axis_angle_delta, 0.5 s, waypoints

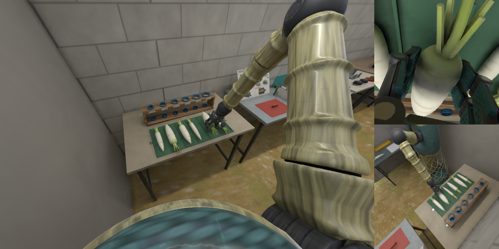R 747 -392 850, 38 10 -92, 0 99 11, 57. Camera 130 -23 1516, 69 -20 -69, -28 -96 0

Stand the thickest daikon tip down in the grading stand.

position: 3.9 -1.0 8.8; rotation: 0.39 -0.17 -0.91 36.9; gripper: 4.6
